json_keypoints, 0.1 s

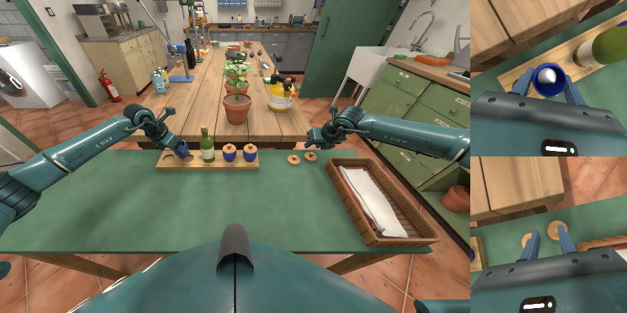R 594 -315 882, 50 0 -87, 1 -100 0, 36. L 576 217 875, 32 -27 -91, -63 -77 1, 58. Base. Head 0 45. Camera 111 0 1299, 71 0 -71, 0 -100 0
{"right": {"points": [533.8, -315.5, 985.9, 593.3, -287.3, 881.8, 593.9, -343.0, 882.0]}, "left": {"points": [537.5, 249.6, 983.5, 551.7, 186.7, 875.2, 600.9, 246.6, 874.5]}, "base": [0.0, 0.0, 0.000], "head": [0.000, 0.785]}

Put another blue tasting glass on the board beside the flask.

{"right": {"points": [535.8, -325.9, 977.9, 595.6, -298.2, 873.8, 595.7, -354.0, 874.0]}, "left": {"points": [540.0, 238.3, 977.5, 554.3, 176.2, 869.1, 602.5, 233.1, 868.6]}, "base": [0.0, -0.1, 0.000], "head": [0.002, 0.783]}
